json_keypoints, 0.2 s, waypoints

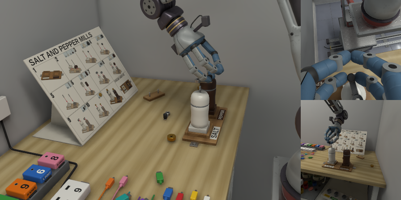R 573 -194 1057, -67 13 -73, 18 98 1, 0, tips 19 -6 146, 18 7 146, -18 13 147, -18 -12 147. Base. Camera 435 616 1376, 34 -83 -44, -93 -36 -6
{"arm": {"points": [653.4, -209.6, 1145.1, 571.4, -203.6, 1057.1, 575.1, -183.9, 1057.4], "thumb": [18.8, -6.2, 146.1], "index": [18.4, 6.8, 145.8], "middle": [-18.4, 12.5, 146.7], "ring": [-18.4, -12.5, 146.7]}, "base": [0.0, 0.0, 0.000]}

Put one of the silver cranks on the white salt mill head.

{"arm": {"points": [648.3, -214.1, 1140.7, 565.9, -206.5, 1053.2, 570.1, -186.9, 1053.3], "thumb": [18.8, -4.0, 145.2], "index": [18.4, 3.5, 144.3], "middle": [-18.4, 6.5, 144.6], "ring": [-18.4, -6.5, 144.6]}}
